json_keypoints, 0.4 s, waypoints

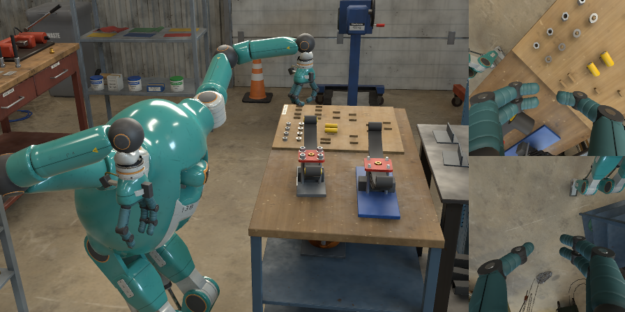R 266 -460 233, 0 0 -100, 0 100 0, 40, tips 0 -29 145, 12 28 146, -12 28 146. L 286 631 177, 0 1 -100, 50 87 0, 23, tips 0 22 129, 12 -18 130, -12 -19 130. Base. Camera 917 -1311 886, -40 82 -41, 91 42 -4
{"right": {"points": [266.9, -460.2, 353.1, 266.6, -490.1, 233.0, 266.4, -430.0, 233.1], "thumb": [0.0, -29.3, 145.1], "index": [11.5, 28.3, 146.3], "middle": [-11.5, 27.5, 146.4]}, "left": {"points": [286.4, 630.1, 296.5, 296.9, 649.7, 176.6, 275.2, 612.2, 176.4], "thumb": [0.0, 21.9, 128.6], "index": [11.5, -18.3, 129.9], "middle": [-11.5, -18.7, 130.2]}, "base": [0.0, 0.0, 0.000]}

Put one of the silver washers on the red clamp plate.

{"right": {"points": [267.0, -460.0, 353.3, 266.7, -490.3, 233.3, 266.6, -429.5, 233.3], "index": [11.5, 28.4, 146.2], "middle": [-11.5, 27.3, 146.5]}, "left": {"points": [258.6, 652.5, 174.3, 269.2, 672.3, 54.4, 247.5, 634.8, 54.1], "thumb": [0.0, 21.6, 128.8], "index": [11.5, -20.2, 130.2], "middle": [-11.5, -19.7, 131.2]}, "base": [-0.1, 0.2, 0.000]}
